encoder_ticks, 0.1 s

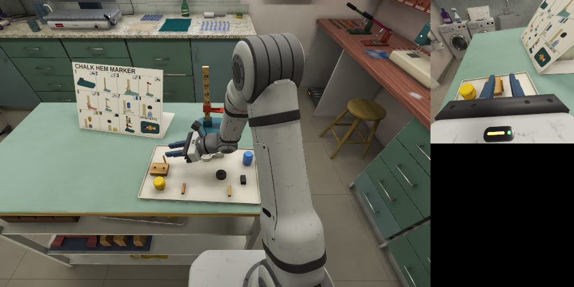R joints -15 35 125 104 64 21, 496 318 98, 12 93 -34, 99 -13 0, 32. Torso joints 516. Base. Camera 3 150 667, 68 0 -73, 0 -100 0
1877,2450,3468,3235,2771,2282,32,516,0,0,2048

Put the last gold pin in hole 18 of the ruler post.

1868,2455,3472,3247,2772,2273,32,516,0,0,2048
